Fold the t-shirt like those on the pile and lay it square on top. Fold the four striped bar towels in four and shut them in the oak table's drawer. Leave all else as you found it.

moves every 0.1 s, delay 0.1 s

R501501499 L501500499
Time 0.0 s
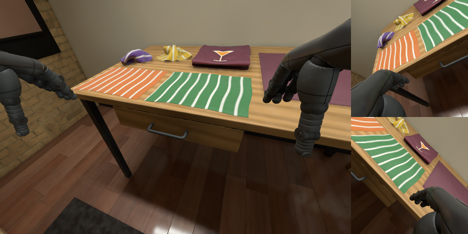C539 R543536291500600500516500599096t515488623i521606624m504606625r487607622l472604602e611511239 L436536307500600500484500401096t515512623i521394624m504394625r487393622l472396602e376533249 E510513

E490499
E466497
E432494
E399490
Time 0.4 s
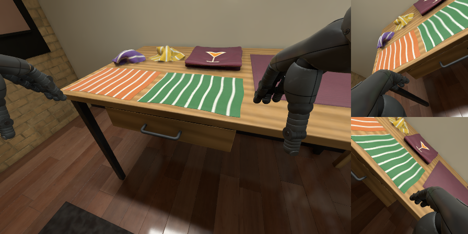C539 R536536294500600500506500600096t515488623i521606624m504606625r487607622l472604602e609511250 L428536300500600500494500400096t515512623i521394624m504394625r487393622l472396602e374532236 E504513

E376488
E370488
E381489
E407491
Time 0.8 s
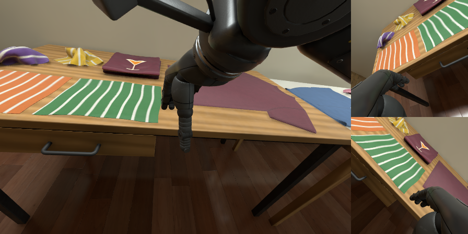C533 R500538300500600500460500592096t515488623i521606624m504606625r487607622l472604602e584512294 L400538256500600500540500408096t515512623i521394624m504394625r487393622l472396602e381534174 E474510

E444494
hold
hold
hold
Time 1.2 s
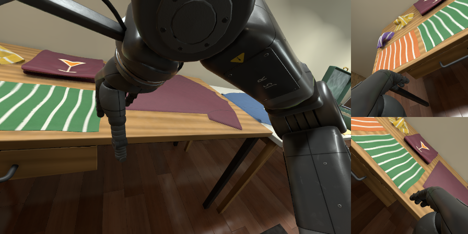C529 R486539298500600500444500583096t515488623i521606624m504606625r487607622l472604602e570514307 L396539236500600500556500417096t515512623i521394624m504394625r487393622l472396602e392535153 E463509

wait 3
L501501499
hold
R501502500 L501502500
Re501495499 Le501494499
Le502491497
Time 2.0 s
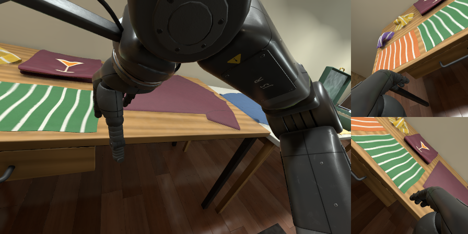C529 R485541298500600500444501583096t515488623i521606624m504606625r487607622l472604602e570514308 L396541236501600500556499417096t515512623i521394624m504394625r487393622l472396602e393536152 E463509

Re503490497 Le503488494
Re502492498 Le503489494
Re503490497 Le504487494
R501502500e504488497 Le504484493
